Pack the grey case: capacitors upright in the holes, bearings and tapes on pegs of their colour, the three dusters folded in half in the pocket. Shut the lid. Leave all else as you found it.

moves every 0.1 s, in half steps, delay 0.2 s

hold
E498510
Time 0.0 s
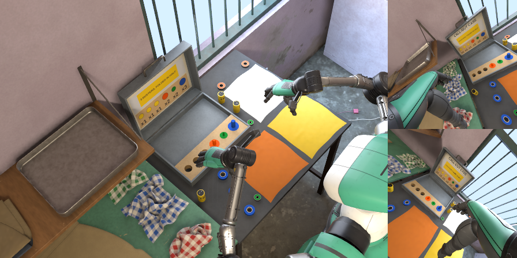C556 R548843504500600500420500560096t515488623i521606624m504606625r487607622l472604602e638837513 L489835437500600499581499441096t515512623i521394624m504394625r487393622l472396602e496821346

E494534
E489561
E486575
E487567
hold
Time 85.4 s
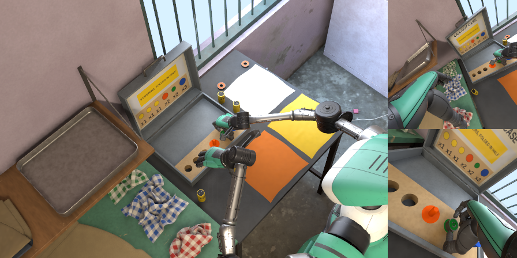C556 R493923527500600500430500571025t517519607i517574607m506544567r490541558l478541552e592856497 L489835437500600499581499441096t515512623i521394624m504394625r487393622l472396602e495821346

R501464501r500500504l500500502
R501450501r500500502
R503446500r500500502
R503444500l500500502
R507444502
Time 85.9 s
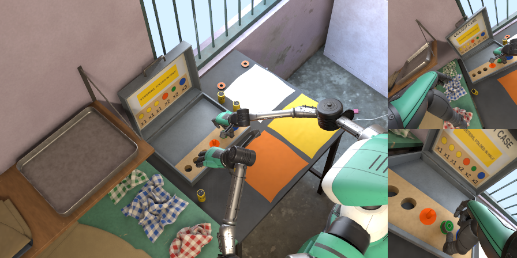C556 R493915527500600501430499571026t516519607i516575607m506544574r490540565l478540557e594852499 L489835437500600499581499441096t515512623i521394624m504394625r487393622l472396602e495821346

R507448502
R507458502l501500501
R506476500l501499501
hold
hold
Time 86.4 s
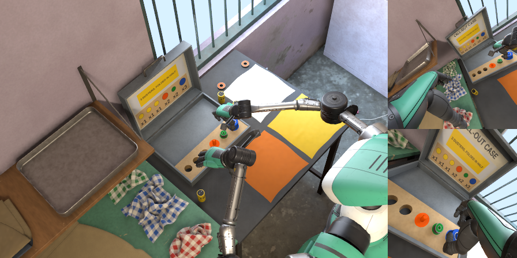C556 R494902528500600501430499571026t516519607i516575607m506544574r490541566l478540559e597847502 L489835437500600499581499441096t515512623i521394624m504394625r487393622l472396602e495821346

hold
R500498500 E500509
E500533
E500563
E500587
E500592
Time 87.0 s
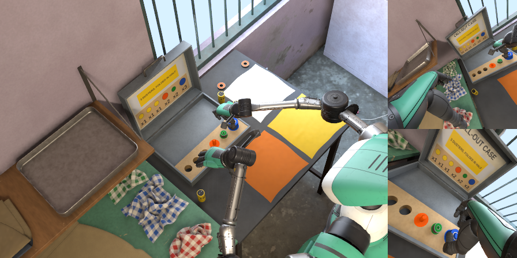C556 R494901527500600500430500571026t516519607i516575607m506544574r490541566l479539560e597847502 L489835437500600499581499441096t515512623i521394624m504394625r487393622l472396602e495821346

E500574
hold
hold
hold
hold
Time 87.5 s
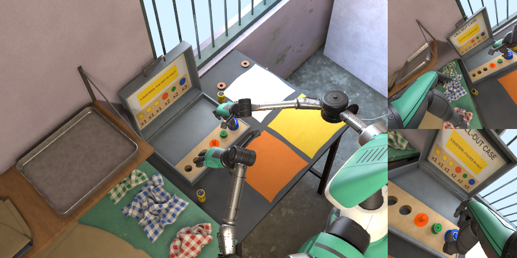C556 R494902527500600500430500571026t516519607i516575607m506544574r490541566l479539560e597847502 L489835437500600499581499441096t515512623i521394624m504394625r487393622l472396602e495821346

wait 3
E499493
E493471
E486441
E480417
E479413
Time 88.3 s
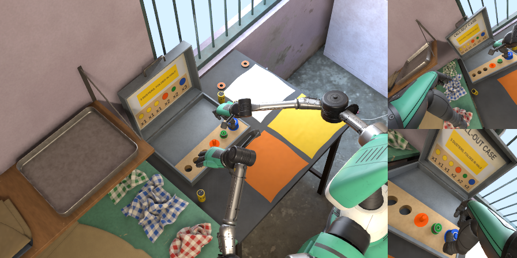C556 R494902527500600500430500571026t516519607i516575607m506544574r490541566l479539560e597847502 L489835437500600499581499441096t515512623i521394624m504394625r487393622l472396602e495821346

E484432
hold
hold
hold
hold
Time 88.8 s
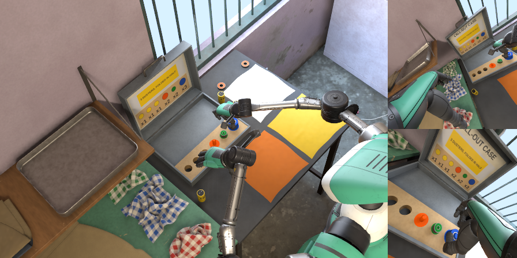C556 R494902527500600500430500571026t516519607i516575607m506544574r490541566l479539560e597847502 L489835437500600499581499441096t515512623i521394624m504394625r487393622l472396602e495821346

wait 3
R501500498
R501500496 B501498501
R504500493 B503497502
R506500492500502500500 B505495503
R509502492 B506493503
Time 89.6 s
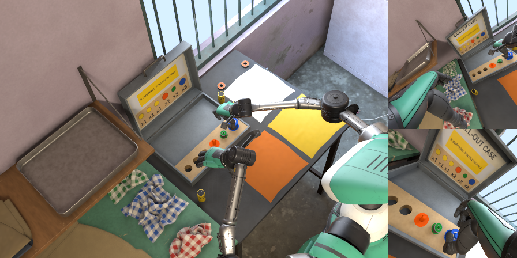C556 R494901527500600501429499571026t516519607i516575607m506544574r490541566l479539560e597847503 L489835437500600499581499441096t515512623i521394624m504394625r487393622l472396602e496821346

R510500485 B507492504
R513500482500502500500 B507491504
R513500479 B508490505
R514500481500502500500 B509489506
R513500479498502499500 B510488506
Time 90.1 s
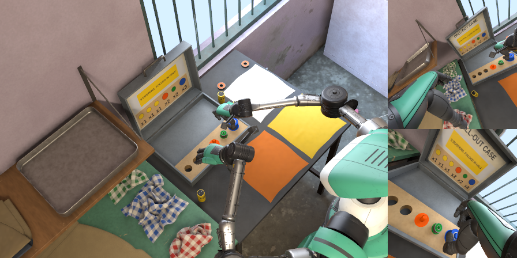C556 R495902527500600501430499571026t516519607i516575607m506544574r490541566l479539560e598848510 L488835441500600499582499442096t515512623i521394624m504394625r487393622l472396602e496821350

R513500479498502499500 B511488506
R516498479500502500500 B511488506
R514500478500502500500 B510488506
R513500477500502500500 B509488506
R515498481499502499500 B509489506
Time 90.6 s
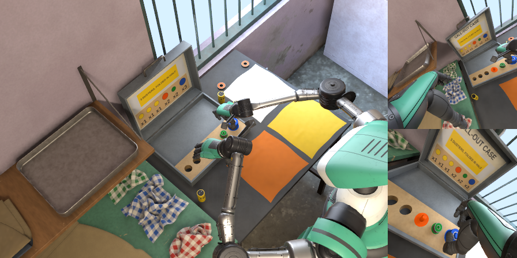C556 R495902527500600501429499571026t516519607i516575607m506544574r490541566l479539560e597848520 L486835447500600499583499444096t515512623i521394624m504394625r487393622l472396602e496821356

R512498484499502499500 B508491505
R508498486500502500500 B507492504
R508500486 B506493504
R507498487 B505494503
R505498491 B504496502
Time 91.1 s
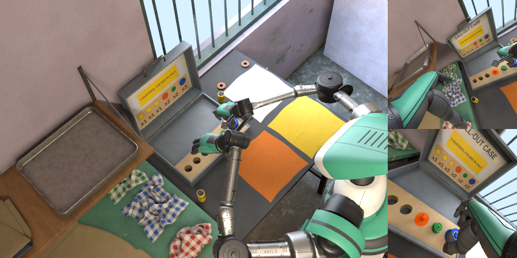C556 R494902527500600501429499571026t516519607i516575607m506544574r490541566l479539560e596848527 L484835452500600499584499446096t515512623i521394624m504394625r487393622l472396602e496821361

hold
R501500499500502500500
B500499500
R503498494 B501498501
R504500496 B502498501
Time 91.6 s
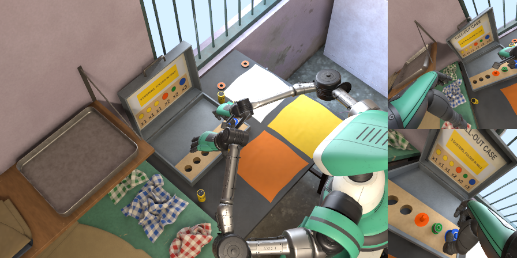C556 R494902527500600501430499571026t516519607i516575607m506544574r490541566l479539560e596848529 L484835453500600499584499446096t515512623i521394624m504394625r487393622l472396602e496821362

R503500497 B503497501
R504500496 B503497502
R504498493 B503496502
R507498490 B504495502
R507500490500502500500 B504495503
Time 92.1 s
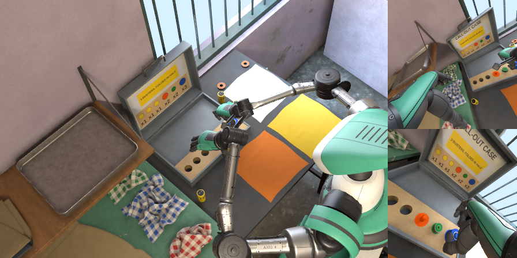C556 R494902527500600500429499571026t516519607i516575607m506544574r490541566l479539560e595848531 L483835454500600499585499447096t515512623i521394624m504394625r487393622l472396602e496821363

R508502491 B505495503
R507500487 B505494503
R507498487 B506493504
R510500487500502500500 B506492504
R510500487 B507492504
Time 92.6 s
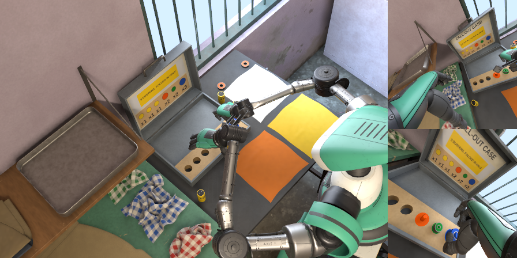C556 R494902527500600501429499571026t516519607i516575607m506544574r490541566l479539560e594848535 L482835456500600499585499447096t515512623i521394624m504394625r487393622l472396602e496821366

R510500487499502499500 B507492504
R510500484 B507492504
R509500483500502500500 B506492504
R510500485 B507492504
R511498483 B507492504
